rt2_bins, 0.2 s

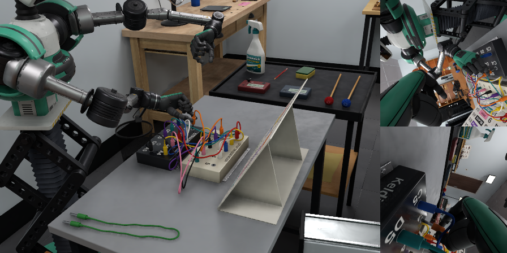R 503 85 894, 77 -46 -44, 52 85 3, 2, tips 15 35 125, 16 58 126, 7 45 62, -10 43 56, -22 42 50. L 563 202 1074, 26 -86 -43, 95 30 -1, 8, tips 15 -30 124, 15 -63 125, 6 -43 74, -10 -40 66, -22 -39 59. Base. Camera 580 -1249 1550, -6 89 -46, 100 3 -7

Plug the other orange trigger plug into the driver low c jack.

0 126 129 126 128 128 128 255 128 128 128 128 128 128 128 128 128 128 128 128 128 128 128 128 128 128 128 128 128 232 128 128 128 128 128 128 128 128 128 128 128 128 128 128 128 128 128 128
